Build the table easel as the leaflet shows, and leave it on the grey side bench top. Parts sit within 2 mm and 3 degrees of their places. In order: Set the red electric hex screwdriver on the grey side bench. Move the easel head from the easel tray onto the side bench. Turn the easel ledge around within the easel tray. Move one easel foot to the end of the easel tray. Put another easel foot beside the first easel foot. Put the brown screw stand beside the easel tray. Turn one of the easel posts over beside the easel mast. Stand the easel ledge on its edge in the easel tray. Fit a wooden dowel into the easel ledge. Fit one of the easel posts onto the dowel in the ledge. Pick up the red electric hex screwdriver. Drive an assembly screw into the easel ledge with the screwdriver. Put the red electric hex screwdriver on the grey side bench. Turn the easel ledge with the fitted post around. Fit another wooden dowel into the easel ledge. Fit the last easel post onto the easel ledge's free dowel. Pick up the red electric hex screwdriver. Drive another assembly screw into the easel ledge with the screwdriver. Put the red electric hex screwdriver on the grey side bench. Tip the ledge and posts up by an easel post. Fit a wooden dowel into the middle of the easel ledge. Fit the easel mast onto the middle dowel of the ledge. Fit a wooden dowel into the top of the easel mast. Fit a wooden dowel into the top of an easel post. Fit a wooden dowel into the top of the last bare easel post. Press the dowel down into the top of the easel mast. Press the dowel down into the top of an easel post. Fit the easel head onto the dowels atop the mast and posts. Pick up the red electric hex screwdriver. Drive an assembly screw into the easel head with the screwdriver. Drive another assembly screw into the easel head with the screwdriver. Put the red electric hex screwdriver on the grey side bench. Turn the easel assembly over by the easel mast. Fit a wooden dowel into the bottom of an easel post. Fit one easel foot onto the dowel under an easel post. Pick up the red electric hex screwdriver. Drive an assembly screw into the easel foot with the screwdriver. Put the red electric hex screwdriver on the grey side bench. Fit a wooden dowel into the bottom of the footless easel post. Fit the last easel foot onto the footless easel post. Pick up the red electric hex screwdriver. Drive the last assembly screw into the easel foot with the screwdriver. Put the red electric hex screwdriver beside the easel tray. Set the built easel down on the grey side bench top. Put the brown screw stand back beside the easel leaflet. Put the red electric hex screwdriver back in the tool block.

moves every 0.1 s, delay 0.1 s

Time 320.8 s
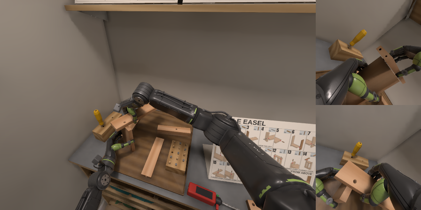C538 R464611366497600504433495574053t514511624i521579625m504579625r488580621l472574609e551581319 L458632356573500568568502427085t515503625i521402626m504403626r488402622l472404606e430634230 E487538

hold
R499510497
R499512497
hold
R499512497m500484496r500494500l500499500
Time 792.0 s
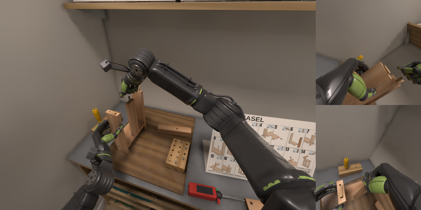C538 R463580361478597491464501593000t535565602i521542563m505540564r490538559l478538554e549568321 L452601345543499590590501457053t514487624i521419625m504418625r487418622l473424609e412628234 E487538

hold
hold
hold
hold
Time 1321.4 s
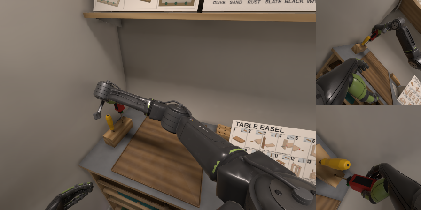C536 R441602395538572558413507548036t515521624i521573625m504571626r489570622l472568609e515576331 L442622286594516530532489406080t515501624i521405625m504405625r488405622l473404606e381592181 E468536

hold
R502505499
R502511499
R502515499
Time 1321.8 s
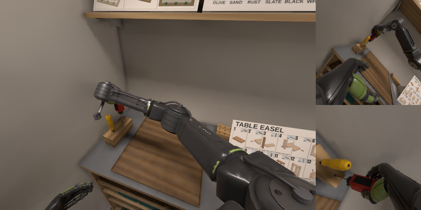C536 R441604395538572558413507548036t514521624i521573625m504571626r489570622l472568609e516577331 L442622286594516530532489406080t515501624i521405625m504405625r488405622l473404606e381592181 E468536

R501515499t501541483r500494499
R501513499
R501509499
R502505499
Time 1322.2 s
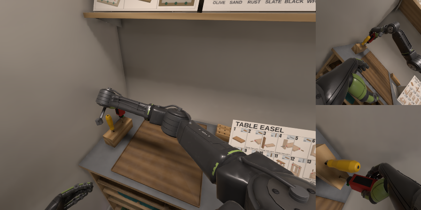C536 R441611395538572558413507549036t515521624i521573625m504571626r488570622l472568609e516580330 L442622286594516530532489406080t515501624i521405625m504405625r488405622l473404606e381592181 E468536

R502502499
R501500499
R501499499
hold
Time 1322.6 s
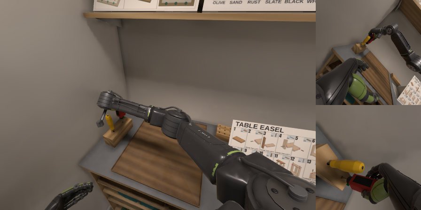C536 R441613395538572558413507549036t515521624i521573625m504571626r488570622l472568609e516581330 L442622286594516530532489406080t515501624i521405625m504405625r488405622l473404606e381592181 E468536

hold
hold
R502500499
R501502499
R501503499
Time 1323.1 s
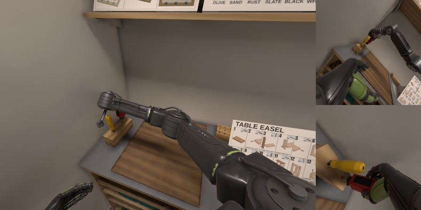C536 R441614395538572558413507549036t515521624i521573625m504571626r488570622l472568609e516581329 L442622286594516530532489406080t515501624i521405625m504405625r488405622l473404606e381592181 E468536

R501503499
R502503499
R502503499
R502498499
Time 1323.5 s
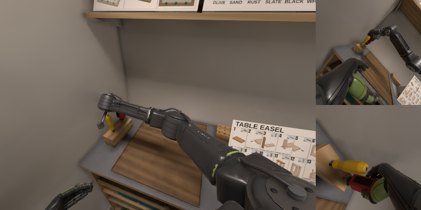C536 R441615395538572558413506548036t514521624i521573625m504571626r488570622l472568609e516582329 L442622286594516530532489406080t515501624i521405625m504405625r488405622l473404606e381592181 E468536

hold
R501498500
hold
hold
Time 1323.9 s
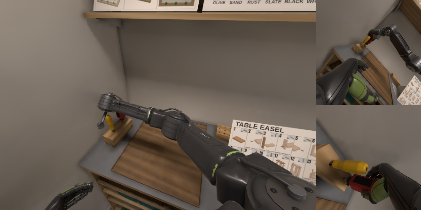C536 R441615395538572558413507549036t515521624i521573625m504571626r488570622l472568609e516582329 L442622286594516530532489406080t515501624i521405625m504405625r488405622l473404606e381592181 E468536

hold
Rt502540484i499479494m501487495l501498500
R502499499t500520495i499490498m500494498r500497499l500499500
Rt500499500i500501500m499500500r500501500l500501500
Rt500498500i500502500m500502500r500503500l500503500
Rt500497500i501504500m500504500r500505500l500505500
Rt500489499i500511500m500511500r500511500l500514500
